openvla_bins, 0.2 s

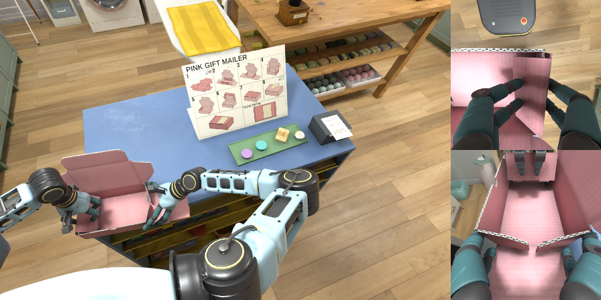R -256 197 826, -75 49 44, -22 -81 54, 112, tips 20 -69 130, 19 87 119, -19 68 130, -19 -59 131. L -441 209 786, -1 55 84, -98 16 -12, 30, tips 18 34 131, 19 -12 127, -19 -12 128, -19 34 131. Base. Camera 1627, 2 -56 -83

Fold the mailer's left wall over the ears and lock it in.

128 128 128 128 128 128 255 128 128 128 128 128 128 128 128 128 128 128 128 128 127 126 129 129 127 59 128 128 128 128 128 128 128 128 128 128 128 128 128 128 128
